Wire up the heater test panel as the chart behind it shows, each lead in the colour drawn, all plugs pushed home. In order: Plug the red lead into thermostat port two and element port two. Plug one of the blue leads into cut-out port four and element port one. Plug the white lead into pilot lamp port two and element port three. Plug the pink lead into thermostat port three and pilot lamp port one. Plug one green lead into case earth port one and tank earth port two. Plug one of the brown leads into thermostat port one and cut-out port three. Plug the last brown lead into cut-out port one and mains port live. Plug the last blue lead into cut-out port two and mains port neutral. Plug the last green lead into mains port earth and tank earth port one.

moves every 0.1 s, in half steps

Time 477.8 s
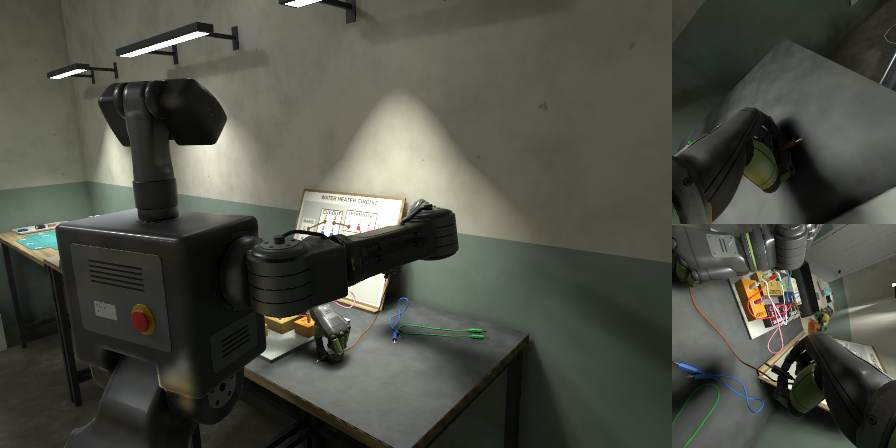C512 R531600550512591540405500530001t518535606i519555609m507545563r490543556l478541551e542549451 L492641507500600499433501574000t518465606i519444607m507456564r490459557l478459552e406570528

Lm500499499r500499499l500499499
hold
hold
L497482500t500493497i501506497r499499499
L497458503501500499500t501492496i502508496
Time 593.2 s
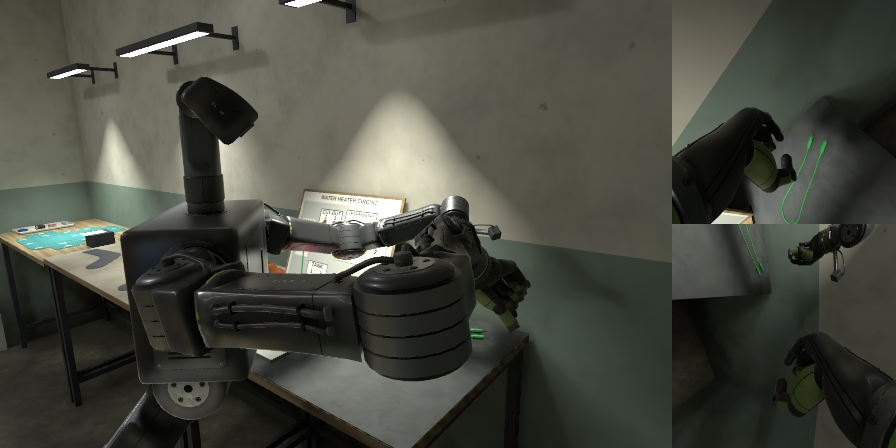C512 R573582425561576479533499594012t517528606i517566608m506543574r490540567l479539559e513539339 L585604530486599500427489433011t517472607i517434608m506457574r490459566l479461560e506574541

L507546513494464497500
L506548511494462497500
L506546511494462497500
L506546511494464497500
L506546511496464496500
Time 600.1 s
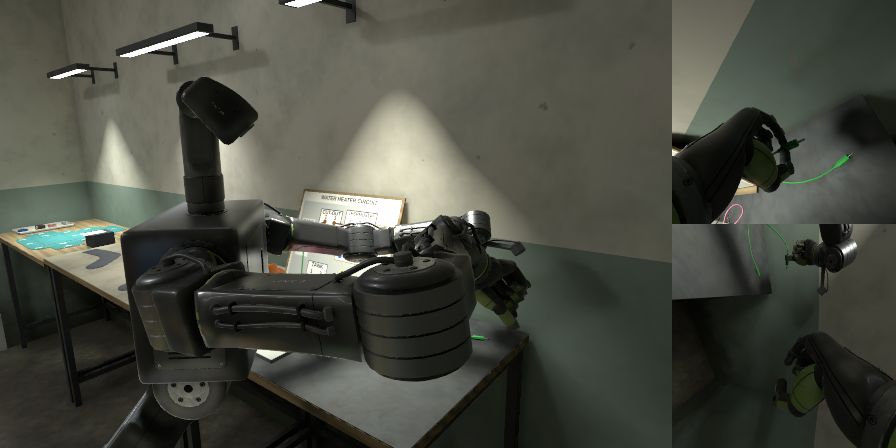C512 R573582425561576479533499594012t517528606i517566608m506543574r490540567l479539559e513539339 L586608535480597511454500411000t518464606i520444608m507455563r490457556l478459551e513572532

L490438482510524515500e511466497
L490436482511526514500
L490436482510526513500
L490438485510526513500
L490438487510526510500
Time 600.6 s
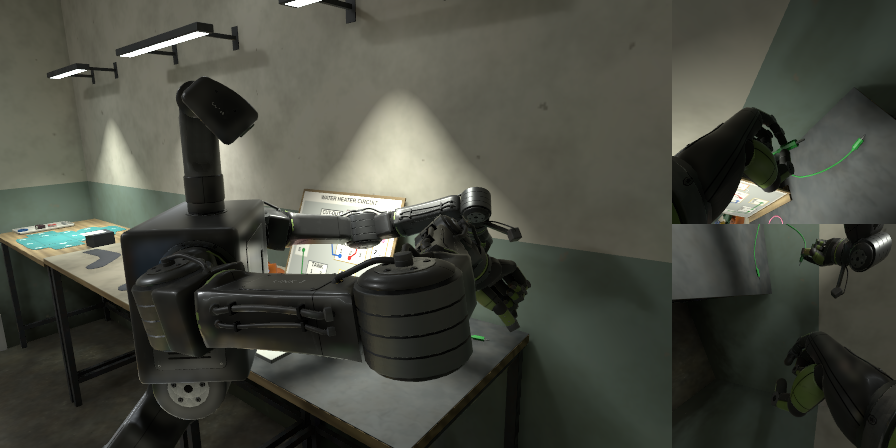C512 R573582425561576479533499594012t517528606i517566608m506543574r490540567l479539559e513539339 L584589530470591528432500427000t518464606i520444608m507455563r490457556l478459551e515564532

L490438487509526508500
L491440489507528507500t501492496i500510494r500499500
L491442492506530506500
L491442492507530504500
L491442492507528504500
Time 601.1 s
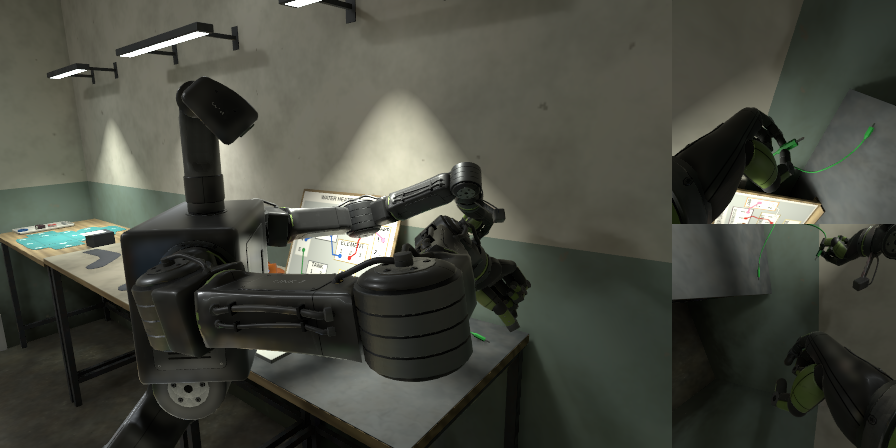C512 R573582425561576479533499594012t517528606i517566608m506543574r490540567l479539559e513539339 L582573528475587542415500448000t518465606i518444608m507455563r490457556l478459551e514556535

L491442492506528503500
L491440492506530503500
Re501502501 L491440492507530504500e493468510
L491442492507528501500
L491442492507528501500
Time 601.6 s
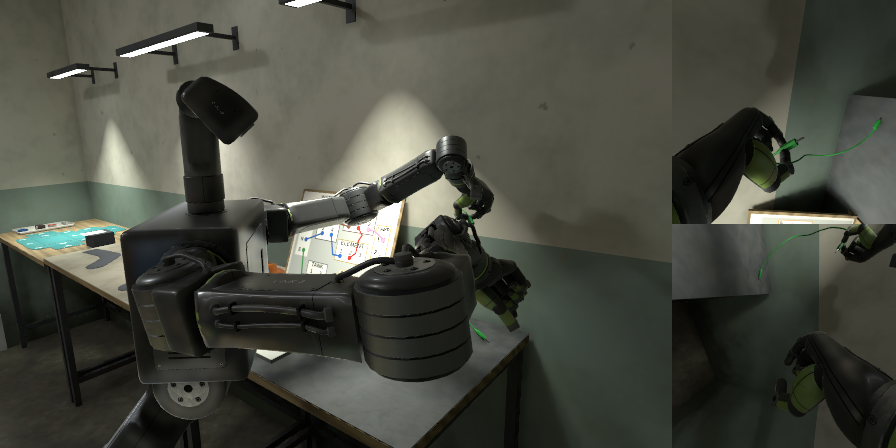C512 R573582425561576479533499594012t517528606i517566608m506543574r490540567l479539559e513539339 L581557526486584553403500474000t518465606i518444608m507455563r490457556l478459551e512549538

L491442492507530501500
L491442492507530501500
L491440492507528501500
L490440490506528500500
L490442490507530499500
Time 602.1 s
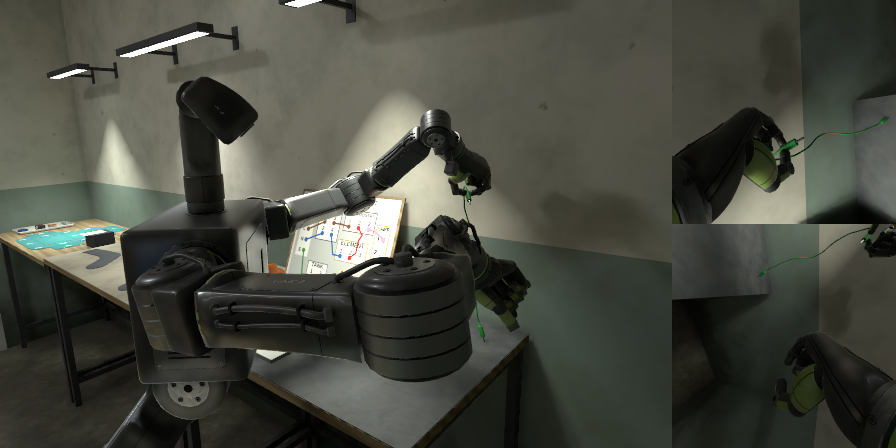C512 R573582425561576479533499594012t517528606i517566608m506543574r490540567l479539559e513539339 L580541525501580560400499502000t518465606i519444608m507455563r490457556l478459551e510542540

L487446487507530499500
L483452483506528500500
L480460478504528499500
L476466473503528500500
L471472469501526501500e492486506
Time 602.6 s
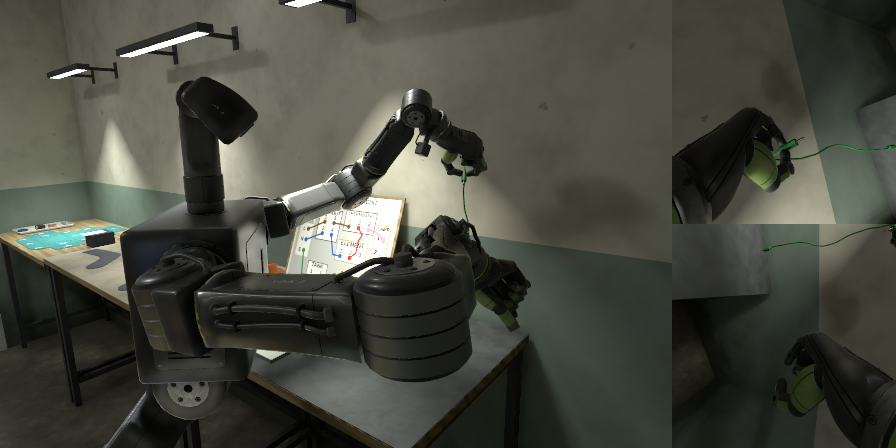C512 R573582425561576479533499594012t517528606i517566608m506543574r490540567l479539559e513539339 L577530520517577562404500527000t518465606i519444608m507455563r490457556l478459551e508538542

L469478464500526500500
L466480461500526500500
L466482461500526500500e492492509
L466482461500524500500e487482510
L466482461499524501500e492486506
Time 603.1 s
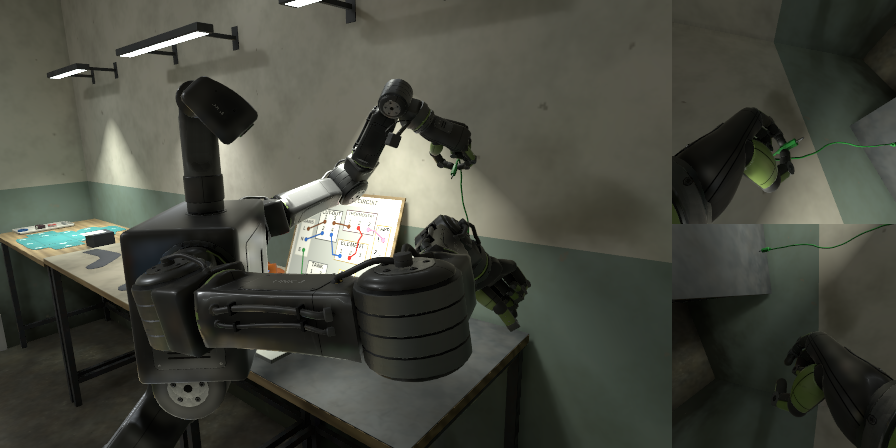C512 R573582425561576479533499594012t517528606i517566608m506543574r490540567l479539559e513539339 L568524509533576556414500552000t518465606i519444608m507455563r490457556l478459551e505535544

L466482461499526501500e496492501
L467482459500526500500e493490504
L467482459500526500500t501492497i502511493e489482506
L466482461499526501500e494484500
L466482461499526501500e500492497
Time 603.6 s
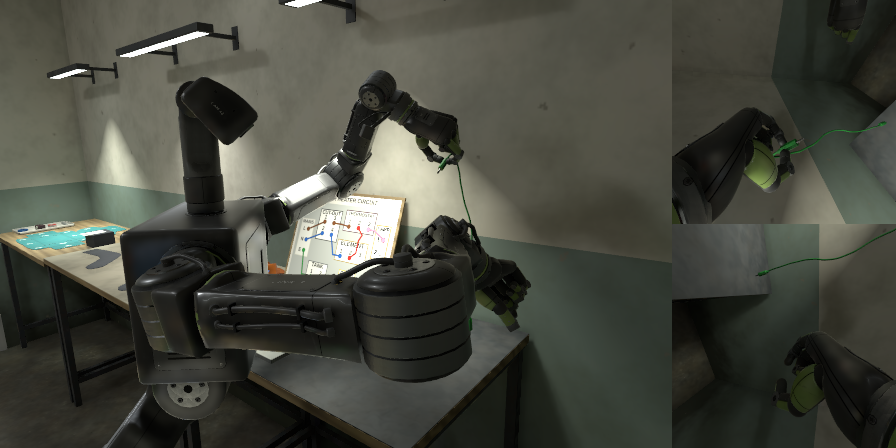C512 R573582425561576479533499594012t517528606i517566608m506543574r490540567l479539559e513539339 L560520498546576545430499571000t518465606i520444608m507455563r490457556l478459551e503531545

L466482461500526500500
L467482462500524500500
L466482461499526501500
L467482459499526501500
L467482459500526500500
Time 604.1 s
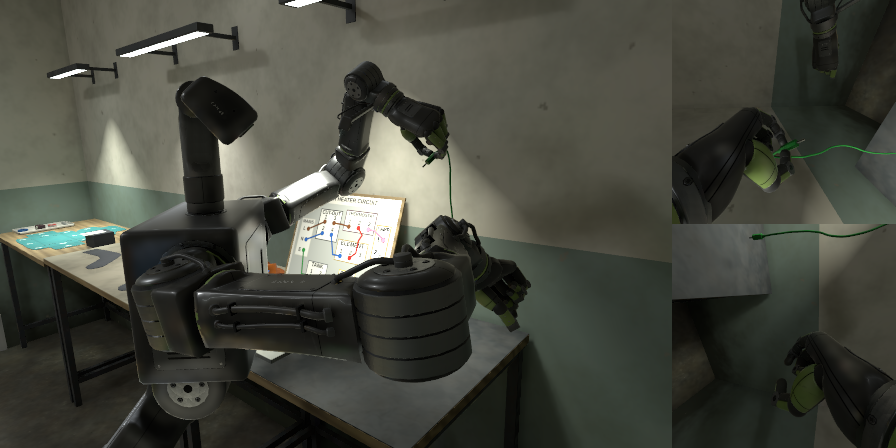C512 R573582425561576479533499594012t517528606i517566608m506543574r490540567l479539559e513539339 L552515486555577533450500586000t518465606i520444608m507455563r490457556l478459551e505529543

L466482461500526500500
L466482461500526500500
L467484462500526500500
L467484462499524501500
L471486469499520501500
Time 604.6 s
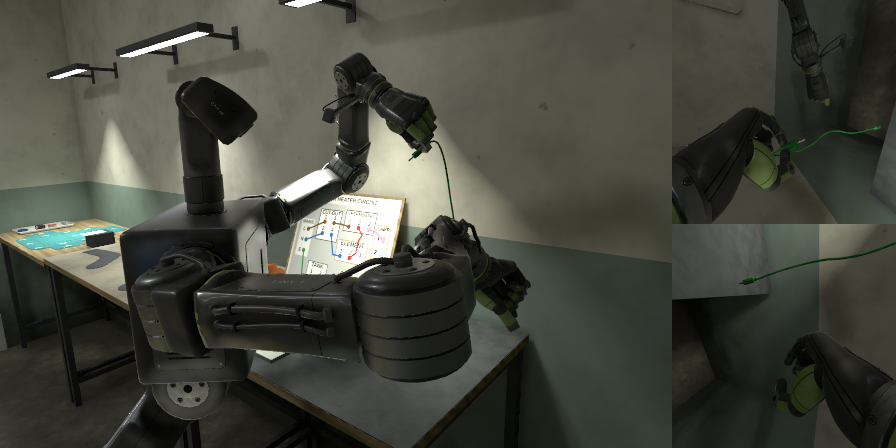C512 R573582425561576479533499594012t517528606i517566608m506543574r490540567l479539559e513539339 L544511475561577518472499596000t518465606i520444608m507455563r490457556l478459551e507527539

L480488478500514500500
L489492489500508500500
hold
L497498500
hold
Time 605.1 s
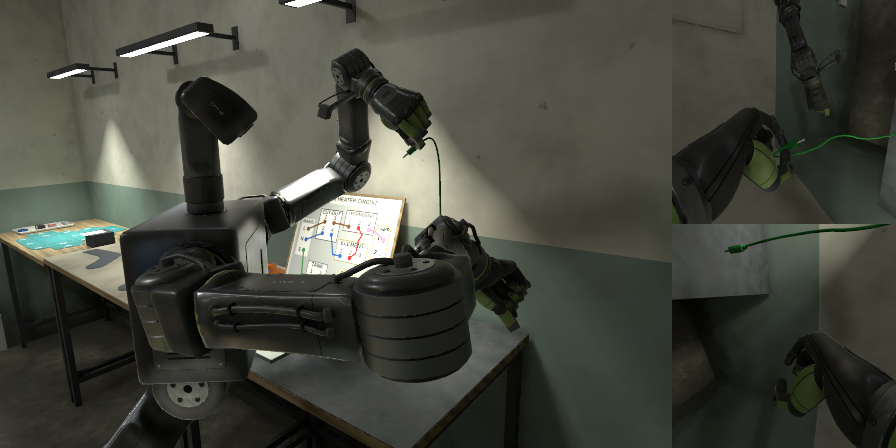C512 R573582425561576479533499594012t517528606i517566608m506543574r490540567l479539559e513539339 L542510472562577513479500598000t518465606i520444608m507455563r490457556l478459551e508526537

hold
hold
hold
L497500500
hold
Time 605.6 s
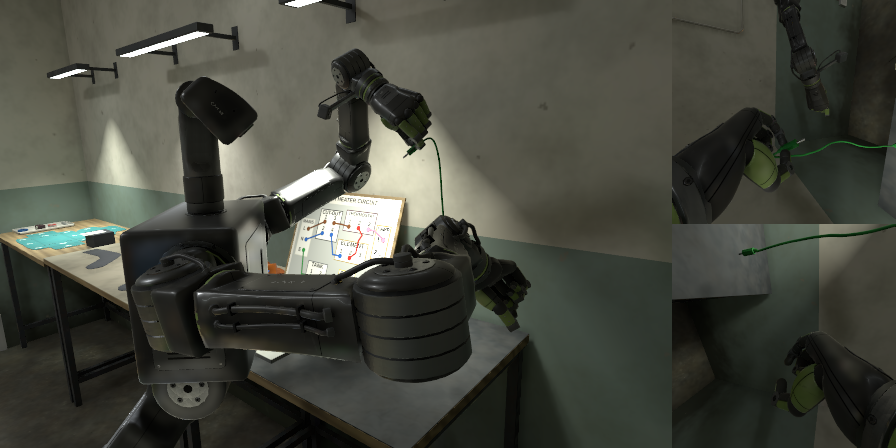C512 R573582425561576479533499594012t517528606i517566608m506543574r490540567l479539559e513539339 L542510472562577514479500598000t518465606i520444608m507455563r490457556l478459551e508526537

hold
hold
B499501501
B495506507
B487516517
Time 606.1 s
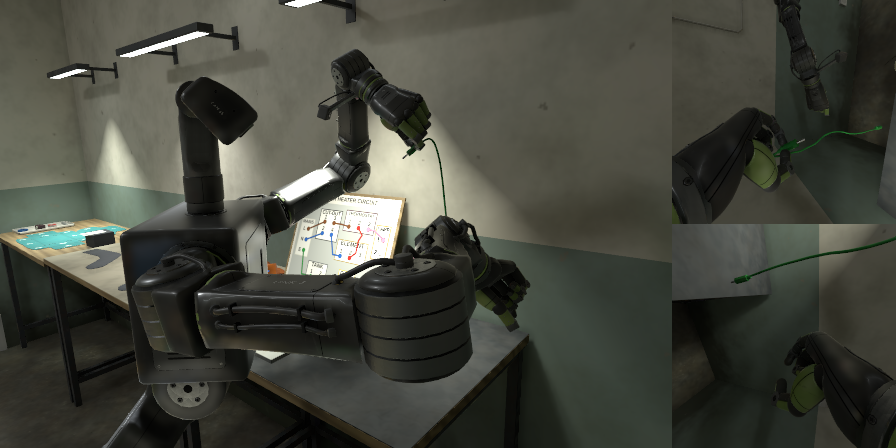C512 R573582426561577480533499595012t517528606i517566608m506543574r490540567l479539559e513539340 L541510473562577514478499598000t518465606i520444608m507455563r490457556l478459551e506526539

B478527529
L487496516 B471535539
B465541547
B462545550
B462544549
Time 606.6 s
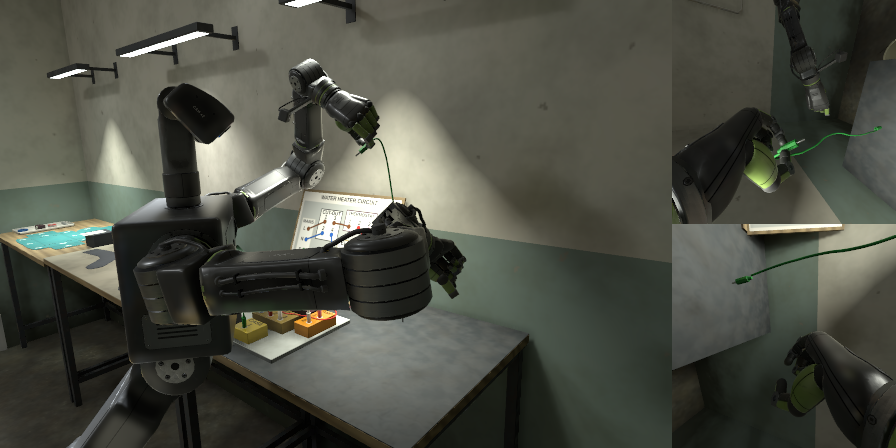C512 R555581467564576489518500598012t517528606i517566608m506543574r490540567l479539559e510539372 L516510509559577523464500593000t518465606i520444608m507455563r490457556l478459551e472526567

B465540545
B471534539
B478526530
Lt502492497i501511492 B487515518
hold
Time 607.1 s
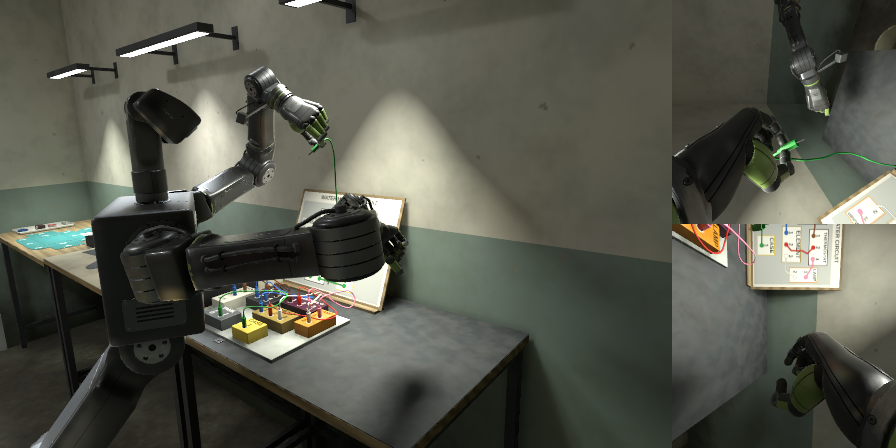C512 R534581498565576497505500600012t517528606i517566608m506543574r490540567l479539559e503539397 L491510535556577531452500588000t518465606i520444608m507455563r490457556l478459551e441526586

hold
Li502510493
hold
hold
hold
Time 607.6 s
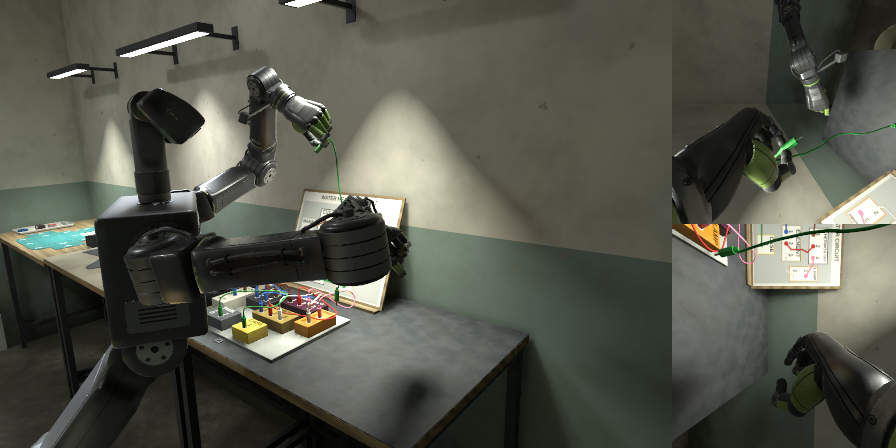C512 R536582497564577497505499600012t517528606i517566608m506543574r490540567l479539559e503539397 L493510533556577531452500588001t520465607i519445608m507455563r490457556l478459551e441526586

hold
hold
hold
hold
hold
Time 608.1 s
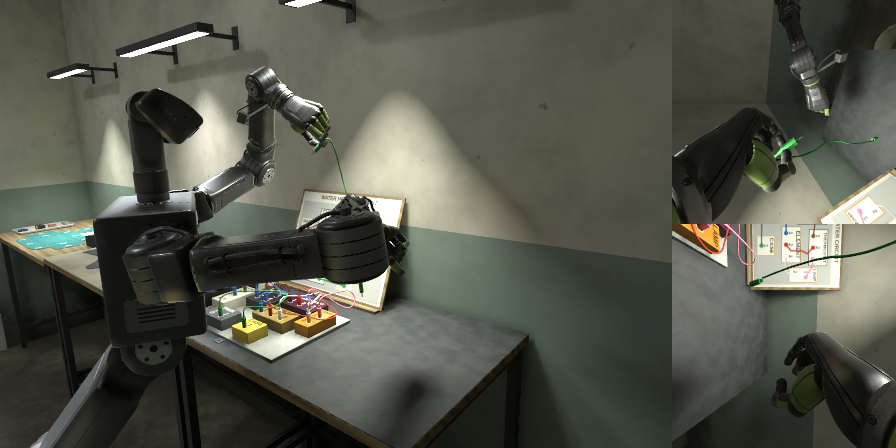C512 R536582497564577497505499600012t517528606i517566608m506543574r490540567l479539559e503539398 L492510534556577531452500588001t520466607i519445608m507455563r490457556l478459551e441526587

hold
hold
hold
hold
hold
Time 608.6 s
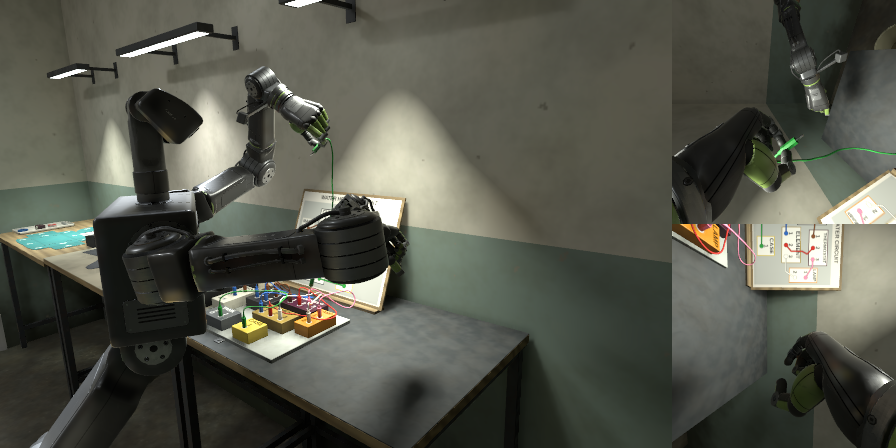C512 R535582497564576497505499600012t517528606i517566608m506543574r490540567l479539559e503539398 L492510534556577531452500588001t520466607i519445608m507455563r490457556l478459551e441526587

hold
hold
Lt499491496
hold
hold
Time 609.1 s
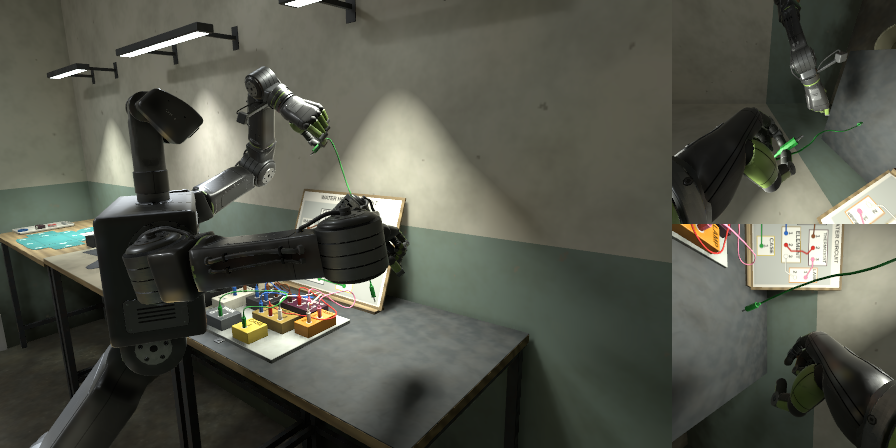C512 R535582497564576497505499600012t517528606i517566608m506543574r490540567l479539559e503539398 L492510534556577531452500588001t519465607i519445608m507455563r490457556l478459551e441526587

hold
hold
hold
hold
hold
